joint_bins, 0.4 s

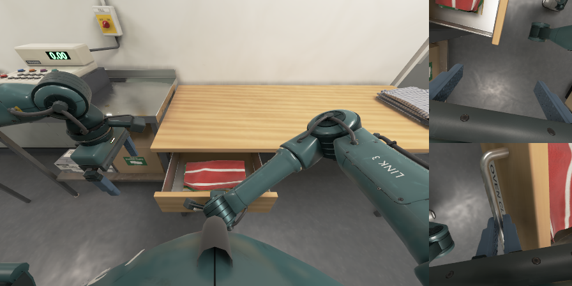R joints 84 8 -124 117 -136 75 35, 335 -10 746, 41 1 -91, 91 0 41, 10. L joints 110 65 -102 130 -80 87 -26, 347 236 965, 4 -3 -100, -100 0 -4, 110. Torso joints 349. Base. Head 0 43. Camera 111 0 1282, 73 0 -68, 0 -100 0

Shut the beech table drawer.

129 126 121 112 104 129 129 0 132 128 123 128 129 126 128 254 128 128 128 128 128 128
